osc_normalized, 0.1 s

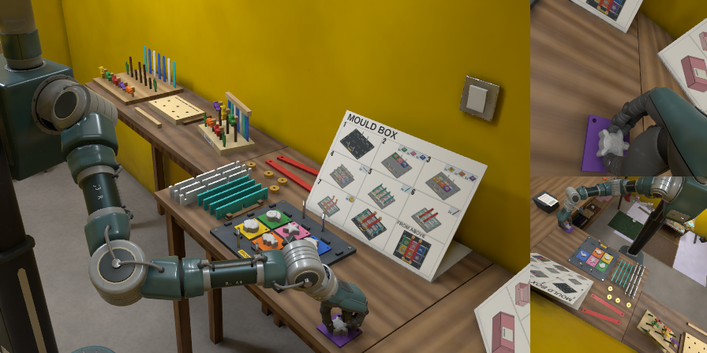R 227 -697 22, 0 0 -100, 83 -56 0, 23, tips 15 25 124, 24 60 126, 7 68 125, -9 40 60, -21 40 54. Base. Camera -521 -1031 833, 71 50 -50, 59 -81 2

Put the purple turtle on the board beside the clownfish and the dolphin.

[0.010, 0.009, 0.050, 0.000, 0.000, 0.000, 0.83, 0.000, 0.000, 0.000, 0.000, 0.000, 0.000, 0.000, 0.000, 0.000, 0.000, 0.000, 0.000, 0.000, 0.000, 0.000, 0.000, 0.000, 0.000]
